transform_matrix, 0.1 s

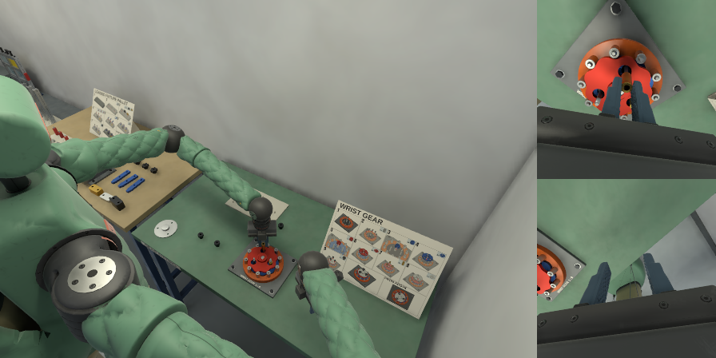R 529 -398 182, 0 0 -100, -33 -94 0, 48. L 617 -82 108, 0 0 -100, 73 -68 0, 15. Base. Camera 122 -678 1159, 50 55 -67, 73 -69 -3
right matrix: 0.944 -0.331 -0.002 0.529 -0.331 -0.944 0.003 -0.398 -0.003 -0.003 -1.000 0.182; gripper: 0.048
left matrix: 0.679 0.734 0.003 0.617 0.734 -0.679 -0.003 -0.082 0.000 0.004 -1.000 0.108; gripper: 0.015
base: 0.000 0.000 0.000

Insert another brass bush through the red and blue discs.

right matrix: 0.944 -0.331 -0.003 0.529 -0.331 -0.944 0.003 -0.398 -0.004 -0.002 -1.000 0.182
left matrix: 0.679 0.734 0.003 0.617 0.734 -0.679 -0.002 -0.082 0.000 0.004 -1.000 0.102; gripper: 0.000
